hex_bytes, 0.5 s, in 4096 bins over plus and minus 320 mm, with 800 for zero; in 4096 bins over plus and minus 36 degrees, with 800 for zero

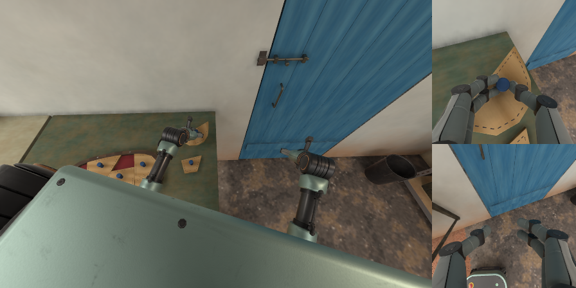R 343 615 319, 18 78 60, 96 0 -29, 44, tips 0 -31 146, 12 30 146, -12 30 146. L -105 676 471, 24 75 61, 93 0 -37, 13, tips 0 15 145, 12 -16 146, -12 -14 146. Base. Camera 776, 0 86 51, 100 0 0

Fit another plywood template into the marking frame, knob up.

8007FE800800800800A6C8008008008008008008008008007498A973C50E809B52FFF800800800800800800800800800800800800
